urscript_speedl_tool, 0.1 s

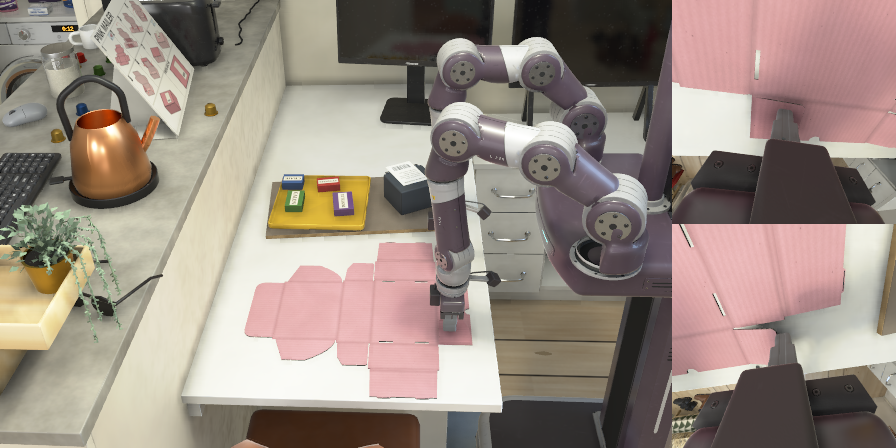R 213 1130 1528, 0 100 1, 8 -1 100, 0. L 192 1144 1277, 1 99 14, 8 -14 99, 0. Base. Camera 1164, -3 56 83, 100 5 0

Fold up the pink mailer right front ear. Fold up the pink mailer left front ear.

speedl(in_tool([-0.005, -0.054, -0.072, 0.05, 0.09, 0.03]), a=5) # right
rq_move(255) # right
speedl(in_tool([0.000, 0.000, 0.000, 0.00, 0.00, 0.00]), a=5) # left
rq_move(255) # left
set_base([0.000, 0.000, 0.00])
